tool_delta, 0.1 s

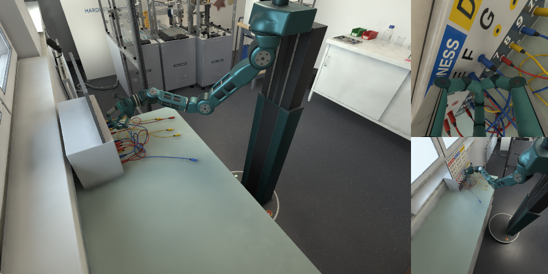R -436 661 857, -62 69 -37, 60 72 34, 1, tips 0 -5 133, 9 5 138, -10 6 137. Base. Camera 792, 1 64 76, 100 -2 0

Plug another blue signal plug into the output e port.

R499497502501500500499t500508495i482489484m518490484 B500500500
